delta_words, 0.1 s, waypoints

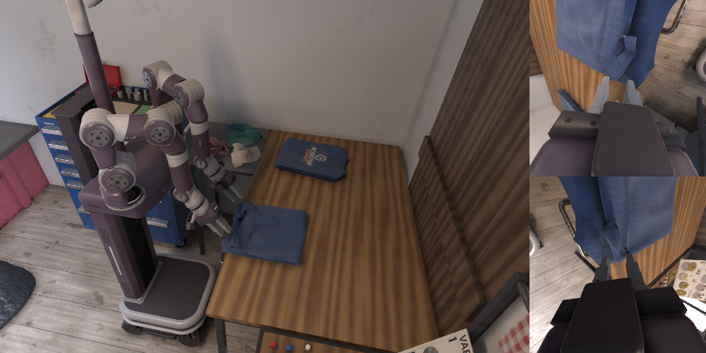R -123 981 860, 60 79 -12, 78 -61 -15, 30. L -86 987 1057, 60 79 -12, -78 61 16, 30. Base. Camera 1865, 2 64 77, 100 -3 0

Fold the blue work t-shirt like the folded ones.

R left 1 away 1 tipaway 0 L left 1 up 1 away 1 tipaway 0 B499500500
